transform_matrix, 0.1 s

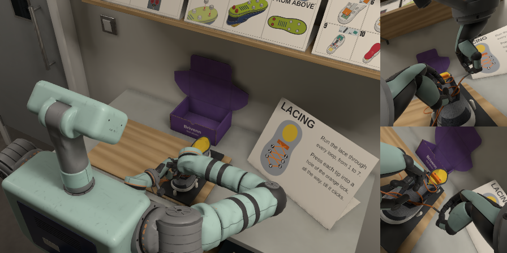R 467 -68 113, 6 -4 -100, 100 7 5, 0, tips 15 32 90, 16 44 92, 5 37 56. L 451 4 106, 59 -46 -66, -80 -18 -58, 3, tips 14 -28 90, 15 -51 92, 5 -36 62. Base. Camera -366 -492 1150, 66 37 -65, 49 -87 0
right matrix: -0.067 0.996 0.055 0.467 0.997 0.069 -0.035 -0.068 -0.039 0.053 -0.998 0.113; gripper: 0.000; thumb: 0.015 0.032 0.090; index: 0.016 0.044 0.092; middle: 0.005 0.037 0.056
left matrix: -0.150 -0.795 0.587 0.451 -0.869 -0.177 -0.462 0.004 0.471 -0.580 -0.665 0.106; gripper: 0.003; thumb: 0.014 -0.028 0.090; index: 0.015 -0.051 0.092; middle: 0.005 -0.036 0.062
base: 0.000 0.000 0.000

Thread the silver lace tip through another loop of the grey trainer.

right matrix: -0.032 0.999 -0.039 0.476 0.999 0.033 0.022 -0.076 0.024 -0.038 -0.999 0.119; thumb: 0.015 0.035 0.089; index: 0.016 0.041 0.090; middle: 0.005 0.037 0.055
left matrix: -0.142 -0.825 0.547 0.456 -0.864 -0.166 -0.476 -0.003 0.484 -0.540 -0.689 0.110; index: 0.015 -0.052 0.092
